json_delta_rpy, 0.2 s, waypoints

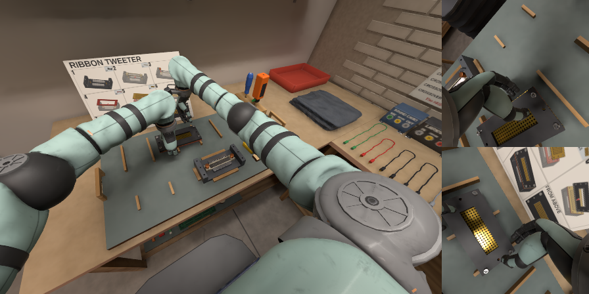R 622 -201 87, -57 -9 -82, 80 15 -58, 37, tips 12 14 104, 18 64 105, 4 64 105. L 549 -83 57, 58 4 -81, 81 6 58, 38, tips 12 -14 104, 18 -64 105, 4 -65 105. Base. Camera 136 -43 515, 52 -37 -77, -51 -86 7

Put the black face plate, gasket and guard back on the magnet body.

{"right": {"position": {"x": 8.3, "y": 9.8, "z": -16.2}, "rotation": {"roll": -0.8, "pitch": 0.6, "yaw": 0.6}, "thumb": {"thumb_x": 0.1, "thumb_y": -0.2, "thumb_z": 0.0}, "index": {"index_x": 0.0, "index_y": 0.1, "index_z": 0.0}}, "left": {"position": {"x": 1.5, "y": 0.0, "z": -11.8}, "rotation": {"roll": -0.1, "pitch": -0.3, "yaw": 0.0}, "thumb": {"thumb_x": 0.1, "thumb_y": 0.2, "thumb_z": 0.0}, "index": {"index_x": 0.0, "index_y": 0.1, "index_z": 0.0}, "middle": {"middle_x": -0.1, "middle_y": 0.3, "middle_z": -0.6}}, "base": {"forward": 0.1, "left": 0.2, "turn_left": 0.0}}
